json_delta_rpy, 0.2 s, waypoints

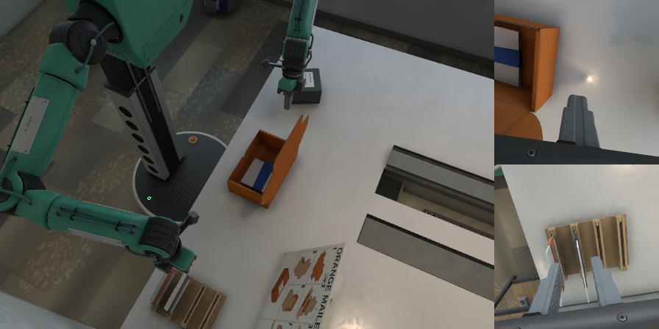R 517 -550 204, 1 1 -100, 100 4 1, 34. L 515 99 147, 7 -27 -96, -1 96 -27, 0. Base. Camera 843 -704 1218, -27 43 -86, 87 49 -3

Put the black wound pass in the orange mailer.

{"right": {"position": {"x": 0.2, "y": -12.6, "z": 1.5}, "rotation": {"roll": -0.3, "pitch": 0.2, "yaw": 0.0}}, "left": {"rotation": {"roll": 0.2, "pitch": -0.5, "yaw": 0.2}}, "base": {"forward": -0.2, "left": -0.1, "turn_left": 0.0}}
